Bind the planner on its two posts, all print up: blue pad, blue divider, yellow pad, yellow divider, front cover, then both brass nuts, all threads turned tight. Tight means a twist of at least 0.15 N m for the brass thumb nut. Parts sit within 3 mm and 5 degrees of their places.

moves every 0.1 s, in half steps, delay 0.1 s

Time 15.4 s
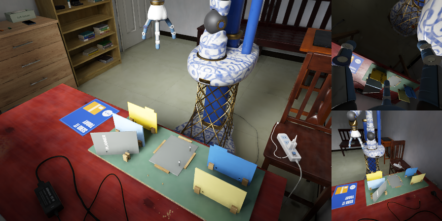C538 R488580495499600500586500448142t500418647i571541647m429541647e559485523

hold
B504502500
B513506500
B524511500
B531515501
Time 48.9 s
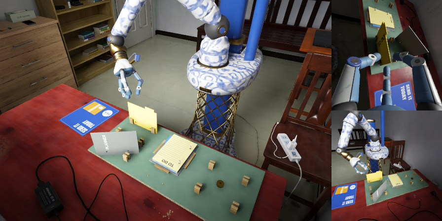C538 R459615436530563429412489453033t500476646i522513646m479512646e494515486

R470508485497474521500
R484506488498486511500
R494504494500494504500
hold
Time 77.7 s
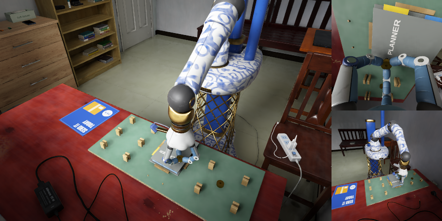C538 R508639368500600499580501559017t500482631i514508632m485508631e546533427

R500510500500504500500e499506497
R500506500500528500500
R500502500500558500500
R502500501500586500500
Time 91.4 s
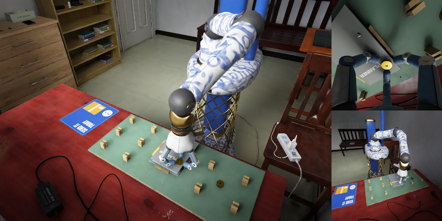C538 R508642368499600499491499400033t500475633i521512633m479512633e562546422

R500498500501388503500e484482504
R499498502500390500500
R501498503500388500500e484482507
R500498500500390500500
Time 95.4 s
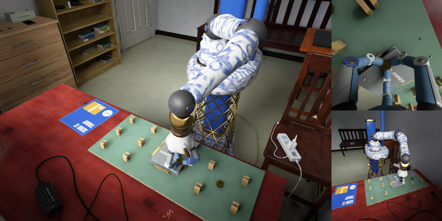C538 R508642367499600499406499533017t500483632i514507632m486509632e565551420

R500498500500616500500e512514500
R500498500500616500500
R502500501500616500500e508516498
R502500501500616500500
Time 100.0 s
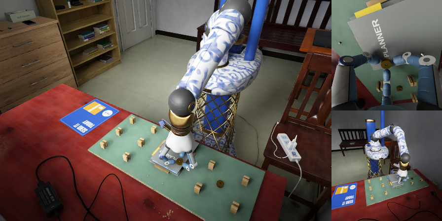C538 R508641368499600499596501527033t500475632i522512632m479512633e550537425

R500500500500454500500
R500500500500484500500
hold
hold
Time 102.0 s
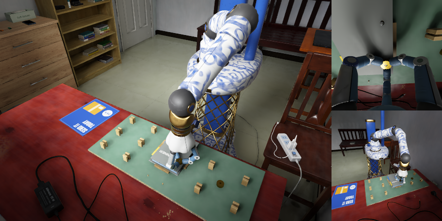C538 R508642368499600499528499404017t500482632i513507632m486509632e557541423

R500498500500612500500
R500498500500614500500e519520495
R500500500500612500500
R500500500500614500500
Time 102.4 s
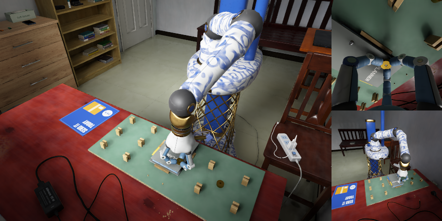C538 R508642367498600499448499415017t500482632i514507632m486509632e561545422

R500498500498612499500e515520495
R500498500498608499500
R500498500500586500500
R500500500500564500500
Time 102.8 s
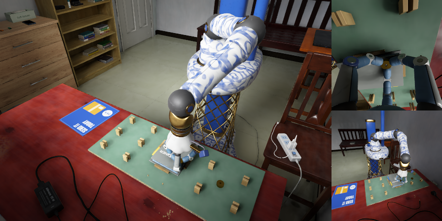C538 R508642368499600499402499478017t500482632i514507632m486510632e563549421

R500500500499554502500
R501498498500552500500i485494489m513488488e509508501
R501498498500552500500
R500498500500550500500
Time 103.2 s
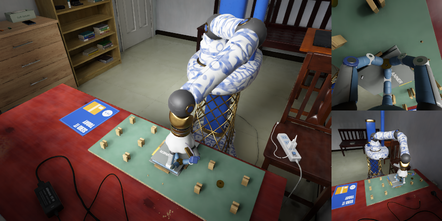C538 R508642368499600500402499519017t500482632i514507632m487510632e565551421

R500498500500550500500
R500498500500552500500e507510500
R500498500500552500500
R500498500500552500500i484494489m513486488
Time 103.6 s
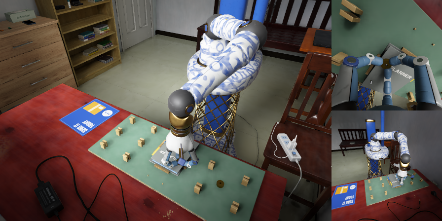C538 R508642368499600500416499554017t500482632i514507632m487510632e565553420

R500500500500552500500
R500500500499552502500
R500498500500552500500
R500498500500552500500t500511492i484495489m512485489e505510499
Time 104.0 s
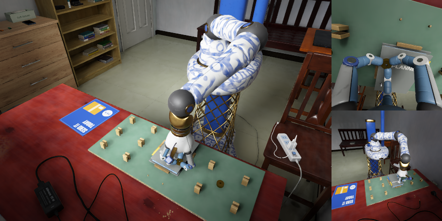C538 R508642368499600499441500581017t500482632i515506632m487510632e566554420

R500498500500552500500
R502498501500552500500
R500500500500552500500i482497489m511485489
R500500500500552500500e504508500
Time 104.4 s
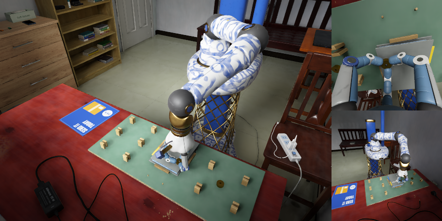C538 R508642368499600500476500597017t500482632i516504632m488510632e567555420

R502498501500552500500t500511493i480500488m510484488
R502498501500552500500
R502500501500552500500i479503489m509481488
R502500501500552500500e505512499
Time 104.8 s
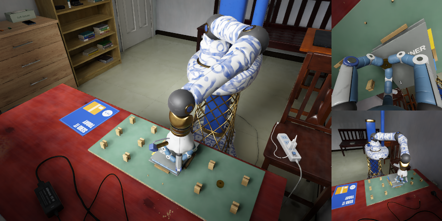C538 R508642368499600500513500599018t500483631i517502632m489512632e568557420

R502500501498554499500
R502500501498550499500i479505488m508479487
R502500501500532500500
R502500501500514500500i478507488m507477487
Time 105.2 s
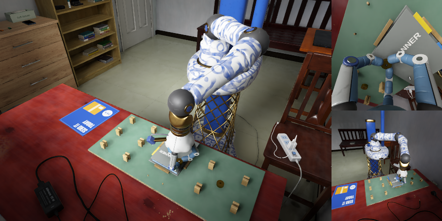C538 R508642368499600499546501589018t500483631i517501632m489514632e568558420

hold
hold
Rt500505497i489501494m507490494
Rt500501500i500499500m501500500
Rt500499500i501501500m499500500
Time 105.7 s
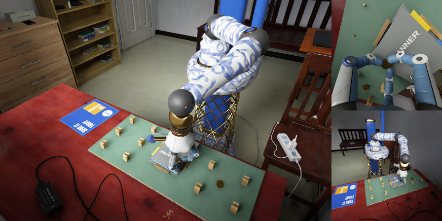C538 R508642368499600499548501587018t500483632i517501632m490514632e568558420

Rt500498500i501501500m498501500
Rt500497500i501502500m497501500
Rt500497500i502503500m497502500
Rt500493500i506507500m492501500
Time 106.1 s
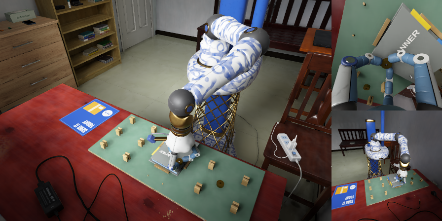C538 R508642368499600499549501587023t500480632i519501632m488515632e569558420

Rt500495500i503509500m492499500
Rt500498500m493498500
Ri499505500
R500498500m498499500
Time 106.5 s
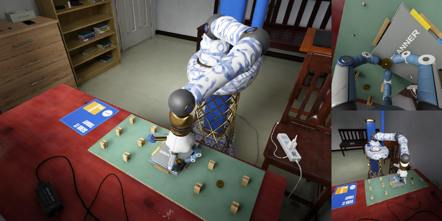C538 R508642368499600499549501587033t500475632i522510632m480514632e569558420

R500496500m499499500
R500494500
R500488500
R504484498500494500500
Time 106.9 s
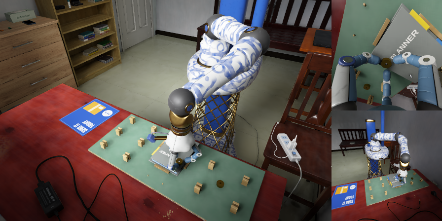C538 R508641368499600499549501587033t500476632i522512632m479513632e569558420

R509484496500484500500
R519484490500466500500
R530484488500444500500e515494502
R541486482502424501500
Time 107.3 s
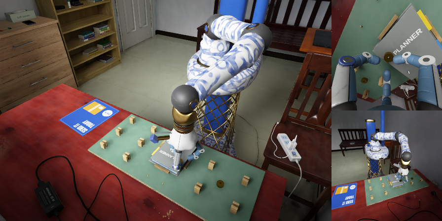C538 R511638366499600499532501595033t500476632i522512632m478513632e570555420

R549490475502408501500
R553492468500398500500
R557496466500394500500e512494503
R557504466500396500500e514502504
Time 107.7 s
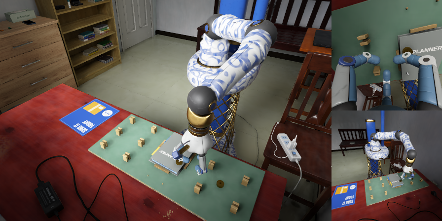C538 R522636361498600499464500593033t500476632i522512632m478513632e573553421

R554510467500394500500e507506500
R549512468501396498500e501512498
R546514469501396498500
R538516474500402500500
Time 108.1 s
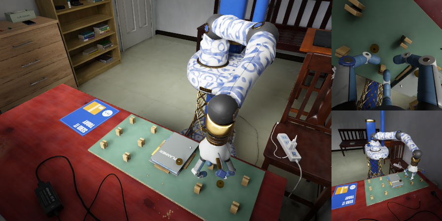C538 R533638354499600500409499542033t500476632i522512632m478513632e575554422

R531514479498412499500
R523514484498430499500
R516512488500454500500
R510510494500474500500
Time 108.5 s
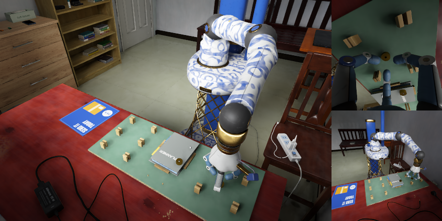C538 R540641350499600499401499484033t500476632i522512632m478513632e574556421

hold
hold
R500498500500500500500
hold
hold
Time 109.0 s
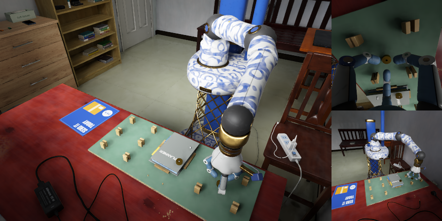C538 R540642349498600499403498476033t500476632i522512632m478513632e574557421

R499516502
R497528501499498497500e499522497
R497528501e499522497
R499518502e498508499
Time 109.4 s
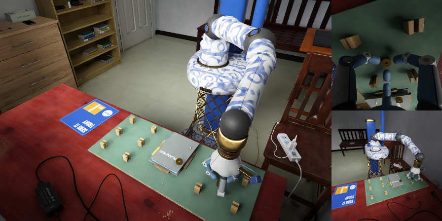C538 R540646349500600499403499475033t500476632i522512632m478513632e574559421

Re500502500
hold
R500500500
hold
Rt500502500i497499500m502499500
Rt500504500i496498500m504498500
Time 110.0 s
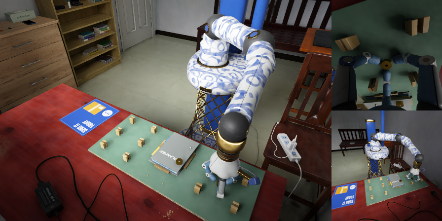C538 R540648349500600499403499475033t500476632i522512632m478513632e573560420

Ri496498500
Rt500503501i496498500m504498500
Rt500503501i496498500m504497500
Rt500503500i496498500m504497500
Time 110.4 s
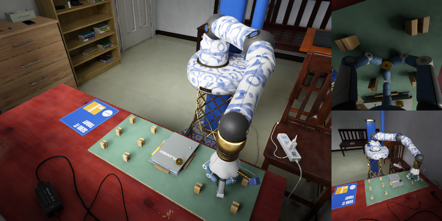C538 R540648349500600499403499475024t500480632i517510632m482511632e573560420

Rt500504500i496498500m504497500
Rt500500499i498499499m502499499
Rt500503497i495497496m505497496
Rt500506495i491495493m509495493
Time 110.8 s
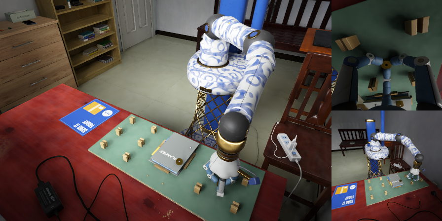C538 R540647349500600499403499475019t500482633i515509633m484509633e573560420

R500498500t500508496i490494493m510494493
R500488500t500507496
R500480500500498500500t500504498i494496496m506497497
R498480503500486500500
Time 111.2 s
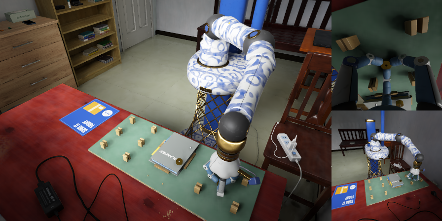C538 R540647349500600499403499475017t500482632i514508632m485508631e573560420

R497482505500470500500
R495480509500448500500
R494480515500430500500m507496496
R491482520499418502500t500506497i492495495m508495495
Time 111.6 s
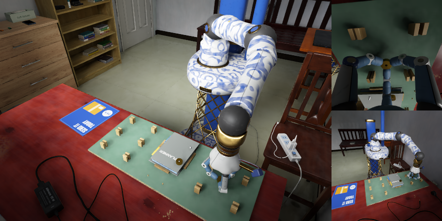C538 R539643350500600499411499455018t500482632i514508632m485509632e574556421

R490482522501408503500i491495494m509495494e505468507
R488482525502404501500t500507496e502470508
R486484529502404501500e499464509
R484486532500406500500m509494494e496458511
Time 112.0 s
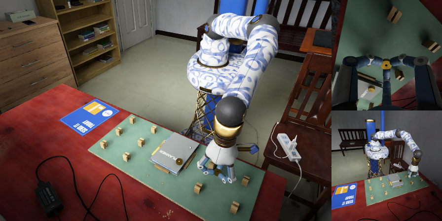C538 R537639355499600499457498410017t500482632i514508632m486508632e575548423

R483486534500404500500e491458511
R479488536502404501500e488458514
R478490538502404501500e485458514
R479492541500406500500e480458514
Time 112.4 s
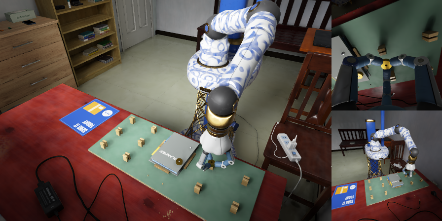C538 R533636362499600498526499403017t500482632i514508632m486508632e573539426

R476494542500404500500e477458516
R477494540502404501500e472460516
R477494540502404501500e469460517
R477496540500406500500e468464516
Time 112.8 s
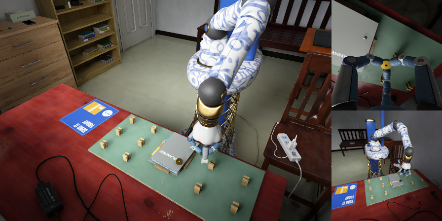C538 R528635370499600498582500443017t500482632i514508632m486508632e568530429

R476498537500406500500e465466517
R477498535502404501500e463470516
R478498534502404501500e462472517
R479498527500414500500
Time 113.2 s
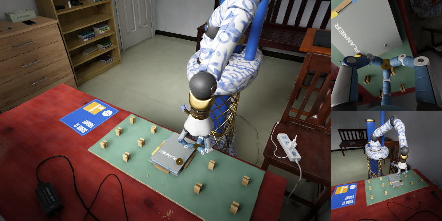C538 R523634378500600499599501510017t500482632i514508632m486508632e560522433

R481498524500426500500e454476520
R487502518500446500500i491494493e455482518
R490504513500466500500e462488513
R494502506500482500500
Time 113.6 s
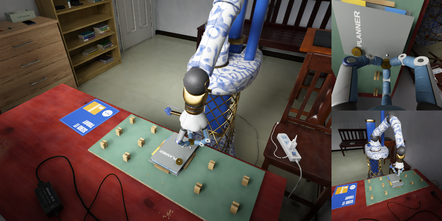C538 R519635384500600499580501560017t500482632i514508632m486508632e551517436

Rt500505497i493495495m507495495
Rt500504498i494495496m506496497
hold
R500502500
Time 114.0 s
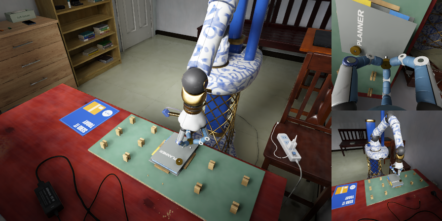C538 R518635384500600499575501566018t500482632i514508632m485508632e548517437

R502512501i494496496e489504498
R501524503e481508496
R499526502e480510495
R502520501e484508495
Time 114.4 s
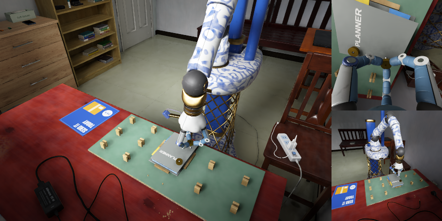C538 R518638385500600499575501566018t500482632i514507632m486508632e546518437

R502514501e488506497
R499512502500504500500e492506498
R500508500500526500500t500505497m506496496
R500506500500556500500i493495495m507495496
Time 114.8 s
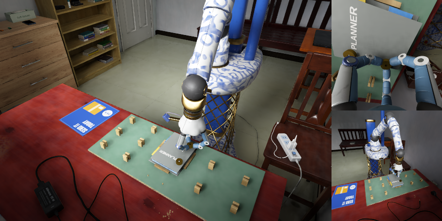C538 R519641385500600499576501565017t500482632i514507631m486508631e544519436

R500506500500586500500t500506497i491495494m507494495
R500506500501604498500i490495494
R500506500501612498500e539514485
R500506500500614500500m507495497
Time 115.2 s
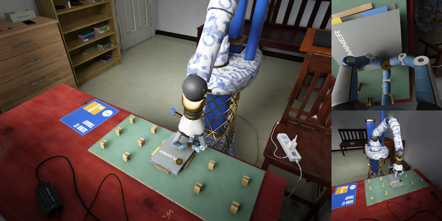C538 R519641385500600498599501515017t500482631i514507631m486508630e548520435

R500506500502614501500
R498506499501614498500
R498506499500614500500e539522485
R497506501500616500500
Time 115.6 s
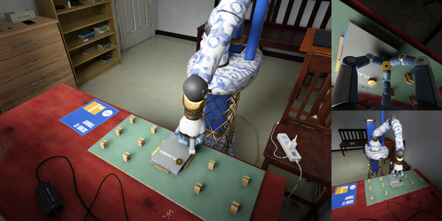C538 R519641384499600498578500438017t500482631i515507631m486508630e556522432

R497504501500616500500
R497498501500614500500e537524489
R497498501500614500500
R499498502500612500500
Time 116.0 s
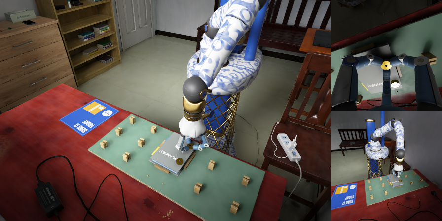C538 R518642384499600499505499400017t500482632i514507632m485508632e564527430

R499498502500612500500e531524490
R499498502500614500500t500507496i491494493m508494494
R499500502500614500500
R499500502500612500500e527528493
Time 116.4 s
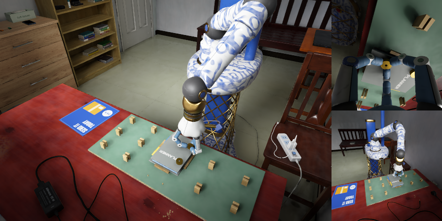C538 R518642384499600499430499429017t500482632i514507632m486508632e570532428

R499498502500612500500
R499498502500612500500
R499500502500614500500e522526494
R501500503500614500500
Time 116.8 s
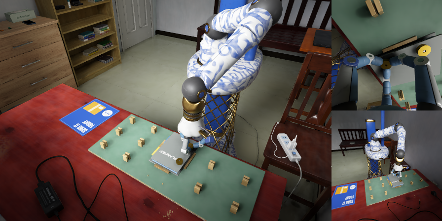C538 R518642384499600500400499504017t500482632i514507631m486508632e575537427

R502498501500614500500
R500498500500612500500e518524497
R500500500500612500500
R501500503500612500500
